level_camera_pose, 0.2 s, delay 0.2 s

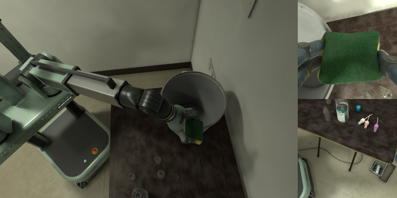R -419 732 -155, 67 64 37, 50 -2 -87, 126, tips 0 -75 146, 12 74 147, -12 74 147. L 103 744 254, 59 80 -7, -19 5 -98, 65, tips 0 44 146, 12 -37 147, -12 -39 147. Camera 1066, -7 89 46, 100 8 0
R395683211567564537550498413126t500500500i500500500m500500500 L526686314559580493481505402065t500500500i500500500m500500500

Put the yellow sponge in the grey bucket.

L527684342554583490479502402051t500495500i500504499m500504500
